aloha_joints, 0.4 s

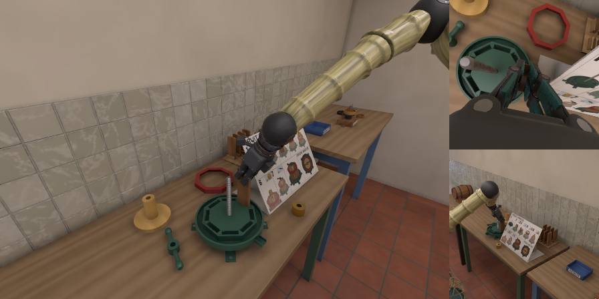R joints 132 22 49 118 84 50 87, 718 7 177, 49 5 -87, 13 -99 1, 11. Torso joints 564. Base. Camera 301 409 575, 71 -54 -45, -62 -78 -2
[2.310, 0.378, 0.863, 2.053, 1.473, 0.870, 1.514, 0.10, 0.564, 0.000, 0.000, 0.000]

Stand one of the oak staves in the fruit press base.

[2.298, 0.375, 0.855, 2.058, 1.443, 0.860, 1.538, 0.00, 0.564, 0.000, 0.000, 0.000]
